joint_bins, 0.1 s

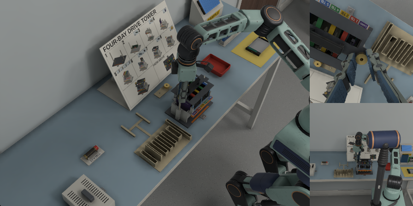R joints 9 69 97 90 111 -96 -149, 443 318 152, 0 0 -100, -78 63 0, 23. Torso joints 278. Base. Camera -147 1064 1212, 45 -46 -76, -68 -73 4

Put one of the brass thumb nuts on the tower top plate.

129 124 124 129 131 132 172 0 128 128 128 128
